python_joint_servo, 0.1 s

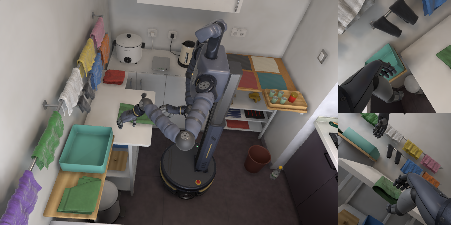R joints 5 22 -92 97 -83 -80 105, 307 14 24, 74 12 -66, 65 11 75, 56, tips 15 11 124, 21 82 125, 4 82 125, -12 82 122, -27 85 109. L joints 64 72 -72 123 48 -66 59, 500 293 233, 0 0 -100, -100 -2 0, 56, tips 15 -12 125, 21 -82 126, 4 -82 125, -12 -83 122, -28 -85 109. Torso joints 849. Base. Camera 314 1236 1370, -4 -69 -73, -99 -5 9
right.servo_j([0.092, 0.381, -1.603, 1.687, -1.452, -1.401, 1.831])
right.gripper.move(0.056)
right.move_thumb(0.015, 0.011, 0.124)
right.move_index(0.021, 0.082, 0.125)
right.move_middle(0.004, 0.082, 0.125)
right.move_ring(-0.012, 0.082, 0.122)
right.move_little(-0.027, 0.085, 0.109)
left.servo_j([1.112, 1.249, -1.260, 2.149, 0.840, -1.160, 1.024])
left.gripper.move(0.056)
left.move_thumb(0.015, -0.012, 0.125)
left.move_index(0.021, -0.082, 0.126)
left.move_middle(0.004, -0.082, 0.125)
left.move_ring(-0.012, -0.083, 0.122)
left.move_little(-0.028, -0.085, 0.109)
torso.move(0.849)
base.move(0.000, 0.000, 0.000)

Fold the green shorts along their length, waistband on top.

right.servo_j([0.112, 0.380, -1.585, 1.681, -1.431, -1.377, 1.832])
right.move_index(0.021, 0.083, 0.125)
right.move_middle(0.005, 0.082, 0.125)
right.move_ring(-0.012, 0.083, 0.122)
left.move_middle(0.003, -0.083, 0.125)
left.move_ring(-0.012, -0.082, 0.122)
base.move(-0.013, 0.000, 0.000)
